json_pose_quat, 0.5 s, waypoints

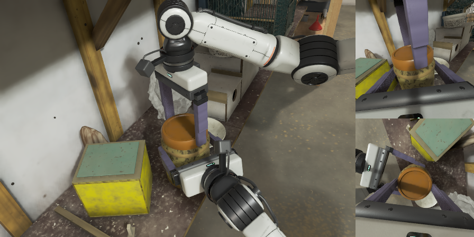R 586 -63 167, 0 0 -100, 91 -42 0, 113. L 586 -61 110, 74 -62 -26, -64 -77 0, 118. Camera 324 369 583, 43 -67 -61, -87 -48 -9
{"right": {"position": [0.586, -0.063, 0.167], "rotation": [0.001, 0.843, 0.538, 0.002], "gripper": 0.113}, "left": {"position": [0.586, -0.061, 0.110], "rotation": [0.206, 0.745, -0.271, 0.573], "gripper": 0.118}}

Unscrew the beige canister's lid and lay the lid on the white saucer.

{"right": {"position": [0.587, -0.060, 0.167], "rotation": [-0.001, 0.858, 0.513, 0.006], "gripper": 0.086}, "left": {"position": [0.588, -0.059, 0.110], "rotation": [0.214, 0.740, -0.285, 0.570], "gripper": 0.108}}
